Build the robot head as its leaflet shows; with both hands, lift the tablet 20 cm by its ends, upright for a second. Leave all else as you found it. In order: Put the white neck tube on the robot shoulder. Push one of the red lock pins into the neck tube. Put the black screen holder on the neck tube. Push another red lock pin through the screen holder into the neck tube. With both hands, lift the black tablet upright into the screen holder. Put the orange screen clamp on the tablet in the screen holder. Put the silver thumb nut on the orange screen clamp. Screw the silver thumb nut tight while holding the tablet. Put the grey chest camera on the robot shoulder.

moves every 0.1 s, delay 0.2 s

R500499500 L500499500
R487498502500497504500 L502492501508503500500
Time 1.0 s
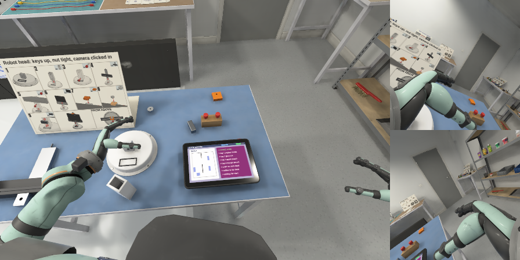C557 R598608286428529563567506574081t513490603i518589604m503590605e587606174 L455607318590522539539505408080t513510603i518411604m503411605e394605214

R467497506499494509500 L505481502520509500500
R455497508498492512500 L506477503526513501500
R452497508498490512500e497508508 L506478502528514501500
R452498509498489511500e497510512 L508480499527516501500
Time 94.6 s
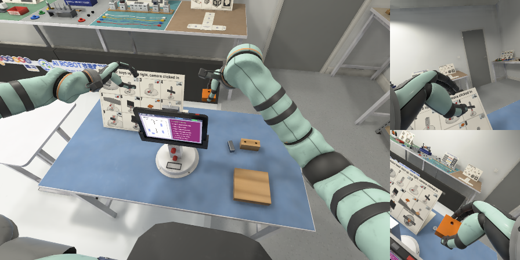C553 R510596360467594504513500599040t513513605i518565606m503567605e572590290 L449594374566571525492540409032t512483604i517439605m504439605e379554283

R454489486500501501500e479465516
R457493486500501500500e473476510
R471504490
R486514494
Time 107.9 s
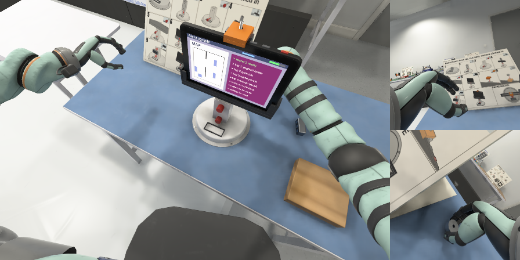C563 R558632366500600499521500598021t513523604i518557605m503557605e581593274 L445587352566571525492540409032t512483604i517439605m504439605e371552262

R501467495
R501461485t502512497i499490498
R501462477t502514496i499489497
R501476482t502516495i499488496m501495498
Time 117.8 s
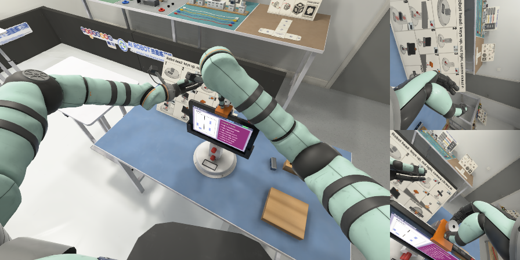C553 R525600353499600500564501577020t513523604i517556605m504555604e566585293 L504603387592466522485421441032t512483604i517439605m504439605e421560316

R502500497499524501500e490391515 L497500500490496493500
R504499500499526501500e469408501 L496500500489496493500
R503496501500526501500e457436494 L496500500489495493500e500499500
R502495500500524501500t501514496i500490497m499494498e457461491 L496500500489495493500e499501500
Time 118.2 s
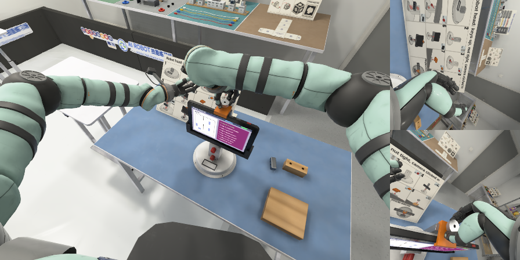C553 R524600352501600500586499551019t513524604i518555605m505556604e567546302 L502603388586462533480414453032t512483604i517439605m504439605e419560316

R503495500500515501500t501506499i500496499m500497499e470480493 L496500500484494490500
R502495499501504500500t500499500i499500500m501500500e488493497 L495501500479492486500
R502496498501497499500i499501500m501501500e501500500 L494503500477491484500
R501497497500493500500t501499500i500502500m500502500 L493504499476491483500
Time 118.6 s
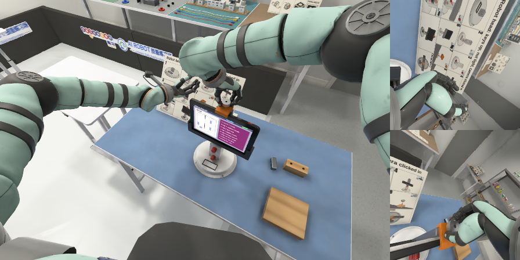C553 R525600352499600500598501520020t513523604i518555605m504556604e552526299 L500604389578460549471409470032t512483604i517439605m504439605e418560315

R501496497500477500500t500499500i500502500m500502500 L492504498476490483500
R501494498500459499500t500498500i500502500m500503500 L492505498476490483500
R501495499500450500500i500501499m500501499 L493504498477491483500
R501497499500448501500m500499499 L494505497477491483500
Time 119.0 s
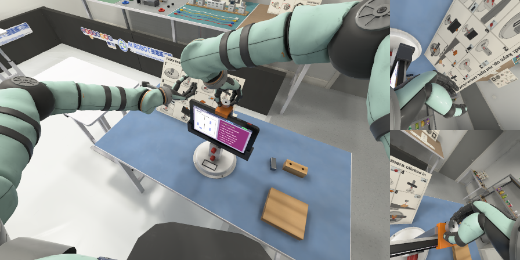C553 R525599352500600501589500545025t513521604i518559606m505559605e560523299 L495608391556466576447415501032t512483604i517439605m504439605e415563313

R502499498500448500500m500499500 L495505496477491483500
R501499498500448500500 L495505495476491483500
R501499499500448501500i500501501 L495504494476491482500
R501499499500448501500 L495504494477491482500e494505496
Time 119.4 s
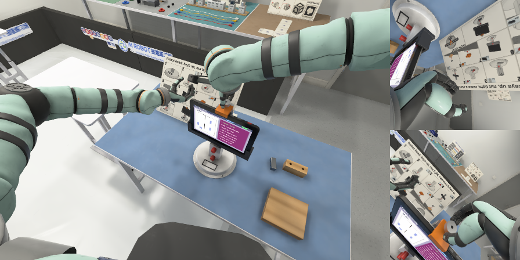C553 R525599353500600500539500592027t513520604i518559605m505559604e577526298 L491611391539482590428433518032t512483604i517439605m504439605e412565312

R501499498500448501500i500501500 L496503493478491483500
R501500499500449501500 L497504492478492483500
R501499500500450501500 L497503492478492483500
R501499500500451501500 L497503492478492483500
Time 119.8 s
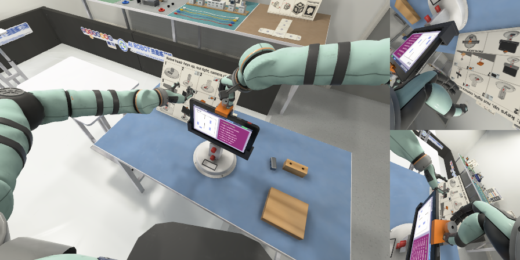C553 R525598352501600500461500592028t513520604i518560606m505559604e595534293 L488614390524508597410464525032t512483604i517439605m504439605e409566310

R501499500500450501500 L498502491478491482500
R500499499499448501500t500499500m499501500 L498502491478491482500
R499499498499448501500 L499501491477492482500
R498499498499448500500m499501501 L499500491477492482500
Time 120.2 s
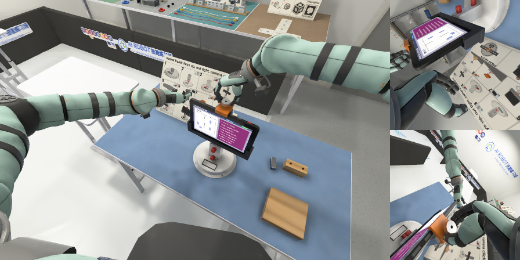C553 R525598353501600501408501539028t513519604i518561605m505559604e597546293 L487617386517536592402498519032t512483604i517439605m504439605e406568308

R499499498499461500500t500504500i500496500m499496500e457512514 L499499490477491482500
R499500498499482500500m500496500 L499498489477491482500
R500500497500498500500t500501500i500496500m500495500 L501498489477492482500
R501499497500506500500t500498500i500496500m500497500 L502497488477492482500t500501500i500499500m500499500
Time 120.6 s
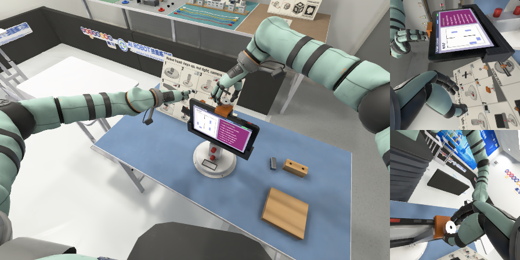C553 R525598353500600501405500468028t513519604i518560605m504559605e582554299 L486619382520562576405530500032t512483604i517439605m504439605e404569306

R502499498499520500500t500505499i500498499m499500500 L502496489477492482500
R501499498499539499500t501513497i500494498m500499499 L501495490477492482500
R501499498500550500500t501520495i500491497m500496498 L501494490476492482500
R501499498501553501500i499490497m501494498 L501494490476492482500t500501500i500499500m500499500
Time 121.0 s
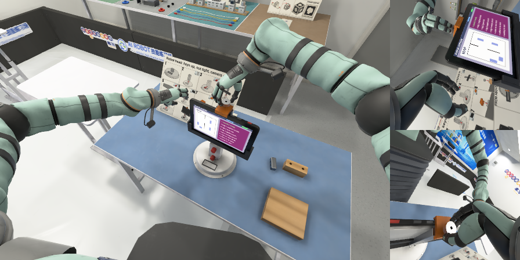C553 R525598353501600500401501487023t513520604i518556605m503556605e589555296 L487619376533580550420552470033t512483604i517438605m504438605e401570304

R501498499500553501500i499489497m500493498e520478490 L501493490477492482500
R500498499500552501500t502516495 L500492491477492482500
R499499498500552501500 L500491492476493482500t500501500
R500499498500553501500 L500490492476493482500t500501500i500499500m500499500
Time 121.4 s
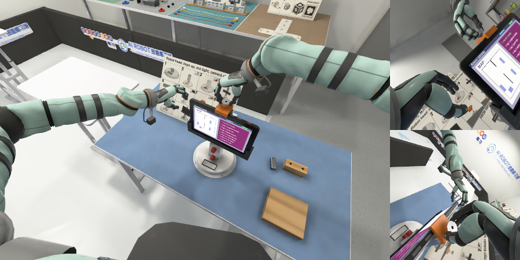C553 R525599353501600500422501562020t512523604i518555605m503556605e599545292 L487617372552582525441555440034t512484604i517437605m504437605e398570303

R500499499501553500500 L501489491477493482500t500502500
R501499499501553500500 L501489491476493482500
R501498499500554500500 L501489491476493483500i500498500m500498500
R500498499500554499500 L502489491477493483500i500499500m500499500
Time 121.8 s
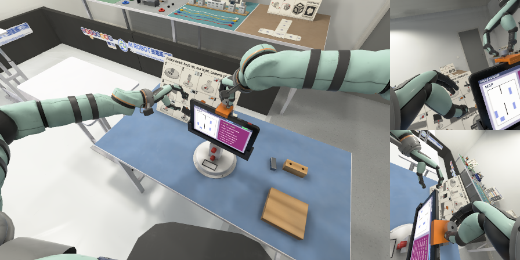C553 R525599353499600499490500600020t512523604i518555605m503556605e591537295 L488613368572569503464541416036t512485604i517436605m504436605e396569301

R500499499500553499500 L507494492482494486500t500501500i500499500m500499500
R501498498500553499500 L514502493489496492500
R501498498500553499500 L519507495495499496500
R501499498500553499500e441492500 L521508496499500499500
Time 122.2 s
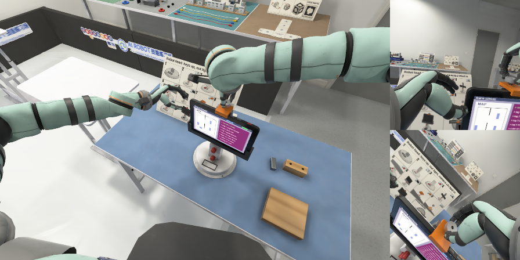C553 R525599353498600500558501581020t513523604i518555605m503556605e575531299 L490609365586551492479521405038t512486604i517435605m504435605e396570300

R500498498500539499500e450491496 L515505497
R500497498501517499500 L507501498
hold
R501498498
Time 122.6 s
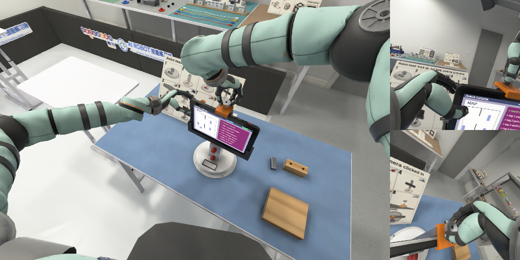C553 R525599352499600500597501523020t513523604i518555605m503555605e553526299 L497613363587548491480517403039t512487604i517435605m504435605e400575301

R501498499500500500500
Rt501513497i499491498m501494498 Lt501498500i500502500m500502500
Rt501505499i500497499m500498499 Lt501492500i500507500m500508500
R501498498500499500500t500499500i500501500m500501500 Lt500488500i500511500m500512500
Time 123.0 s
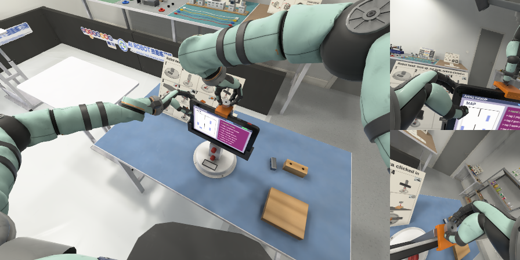C553 R525599353500600501598500519020t513523604i518555605m503555605e551526299 L498613363587548491480517403039t512487604i517435605m504435605e400575301

R501498498500496500500t500499500 Lt500489500i500511500m500512500
R501498498500491500500t500498500i500502500m500502500 Lt500490500i500511500m500510500
R501499498500476500500t500498500i500502500m500502500 Lt500497500i500496500m500505500
R501499498500458500500t500498500i500502500m500503500 Lt500502500i500496500m500501500
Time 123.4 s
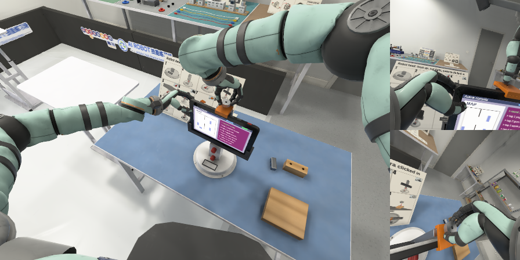C553 R525599353500600500597500522023t513521604i518557605m503557605e552526299 L498613363587548491480517403019t513477604i517444605m504445605e400575301

R502498498500449501500m500502500 Lt501496498i500504498m500502498
R502498498500448501500 Lt501488496i500511497m500504497
R502499499500448500500t500499500m500501500e551513494 Lt501491497i500509498m500504498
R501499499500447500500 Lt500494498i500504499m500503499
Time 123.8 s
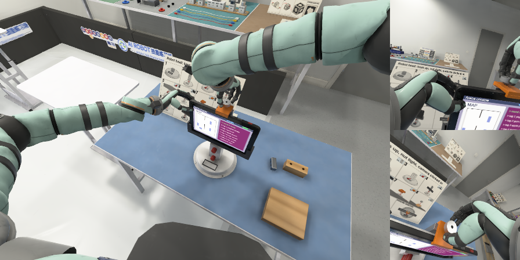C553 R525599352500600500571500571027t513519604i518559605m503560605e567524299 L498613363587548491480517403016t513475604i517444605m504448606e400575301

R500499499500447501500e547519489 Lt501492498i500505499m500503499
R501498499500448501500i500501500m501500500 Lt501490497i500507498m500504498
R502499498500449501500 Lm500504499
R502500498500449501500 Lt501489497i499508498m500504499
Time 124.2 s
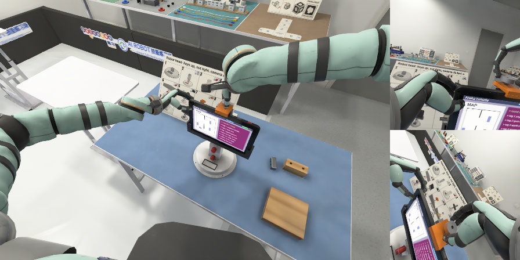C553 R525599352501600499488501599029t513519604i518559605m503560605e592532294 L498613363587548491480517403012t513473604i518448605m503449605e400575301

R501499500500450502500
R501498501500451502500 Lt501488496i499509497m500505498
R501498500500450501500 Lt501487496
R500499499500448501500 Li500510497
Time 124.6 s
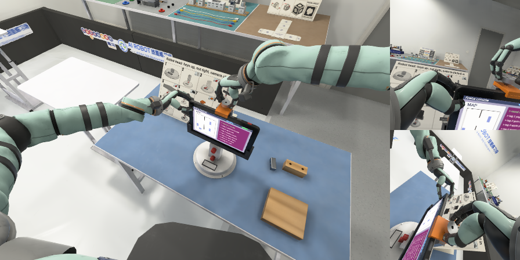C553 R525599353501600500428501569029t513519604i518560605m504560605e598539292 L497613363587548491480517403011t513473604i518448605m503450605e400575302

R499499498499448501500 Lt501486496
R499499498499448501500t500501500m500499500 L500499498m501505499
R499499498500463500500t500505500i500496500m500495500e460513514 Lt501486495i499511496
R499499498500484500500 Lt501485495i499513496m501505499
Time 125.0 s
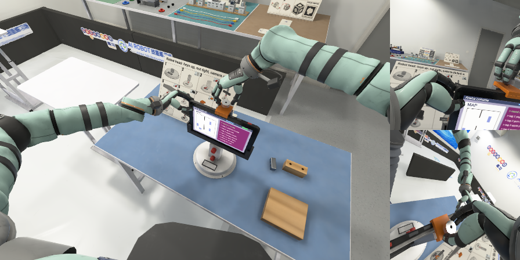C553 R525599353500600501400501498029t513519604i518560605m504560605e590553296 L497613363587548491480517403010t513473604i518448605m503450604e400575301

R501499497499499500500t500499500i500496500m500495500 Lt501483494i499513495
R502498497499507500500t500501500m500499500e503506498
R502499498500522499500t500509498i499496499m500499499 Lt500483494
R501499499500540499500t501517496i499492498m500497498
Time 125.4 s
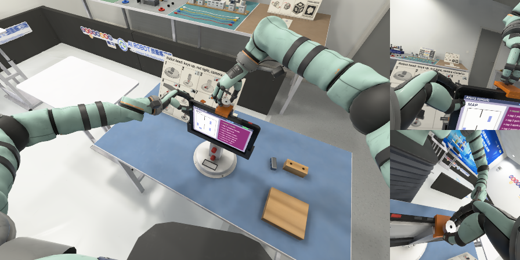C553 R525598352499600501406500466024t513520605i518558605m504556605e582555299 L497613363587548491480517403010t514473604i518449605m504451605e400575301

R501499498500550500500t502520494i499489497m500495498
R501499498500553501500t503517495
R500498498500553501500t504517495i499487496m500496499
R500498498500553501500
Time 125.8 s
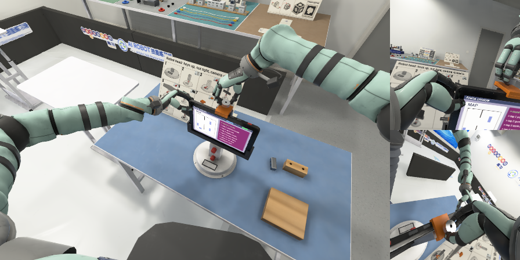C553 R525599353502600500402501518019t511523604i518556605m504553604e594556294 L497613363587548491480517403010t513473604i518449605m504451605e400575301

R499499498501553501500
R499499498501552501500i500488496
R499498498500553501500
R500498499500553500500
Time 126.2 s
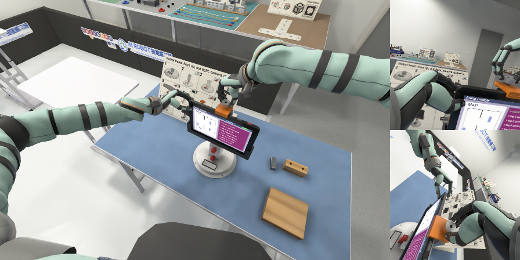C553 R525599353501600500446501584018t511523604i517555605m503552604e599545292 L497613363587548491481517403010t513473604i518449605m504451605e399575301

R500499500501553499500t506518494
R499498500501553499500
R499498499500553499500e445478511 Le502501501
R499498498500553499500t508518495m500496499
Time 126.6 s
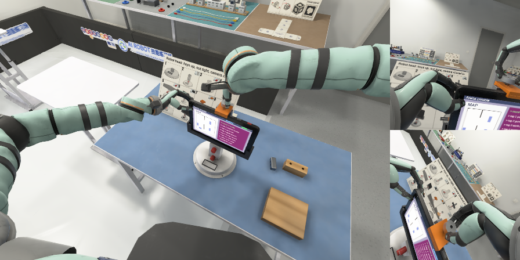C553 R525599353499600500523501597018t510523604i518555605m503553604e586537297 L497613363587548491481517403010t513473604i518449605m504451605e400575301

R500498499500554499500
R500499498499553499500t507516496i499489497m500496499e437488499
R500498499500536499500t502507498i499495498m500498499e450487495 L503498498
R499497500501514499500t498500500i500499500m500501500
